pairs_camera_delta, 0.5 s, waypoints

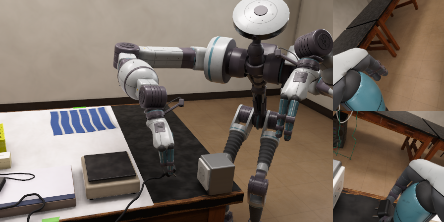R 10 192 1178, 14 93 35, 6 34 -94, 16, tips 21 32 153, 23 81 154, 9 56 79. L 358 40 1021, -4 93 36, 46 -30 83, 119, tips 22 14 152, 30 -130 154, 6 -130 154. Camera 693, 4 -93 -36

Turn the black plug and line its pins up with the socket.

R: position x=+31 y=+21 z=-7 rotation rx=+3.1 ry=+5.5 rz=-32.9 grip=-15 thumb thumb_x=+5 thumb_y=+41 thumb_z=-16 index index_x=+8 index_y=-41 index_z=-18 middle middle_x=+0 middle_y=-1 middle_z=+1 | L: position x=+0 y=+0 z=+0 rotation rx=+0.1 ry=+0.0 rz=+0.0
